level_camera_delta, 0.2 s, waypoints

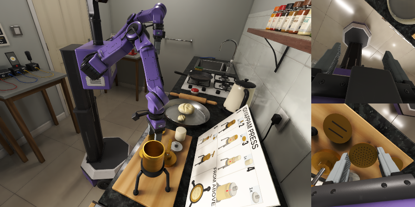R 23 482 481, 0 100 0, -41 0 91, 59. L 17 186 964, 0 100 0, 10 0 -99, 94. Camera 542, 3 52 85, 100 -6 0

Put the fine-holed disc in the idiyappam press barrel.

R504442471500500500497 L499500500500500500500
